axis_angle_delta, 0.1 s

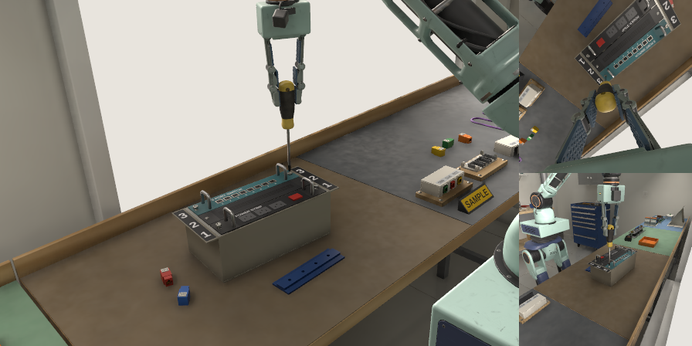R 634 -122 293, 0 0 -100, 51 86 0, 31. Base. Camera -154 602 639, 70 -57 -44, -65 -76 -6

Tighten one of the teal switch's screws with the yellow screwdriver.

position: -0.1 -0.2 0.1; rotation: 0.00 0.00 1.00 29.0; gripper: 0.0
base: 0.0 0.0 0.0
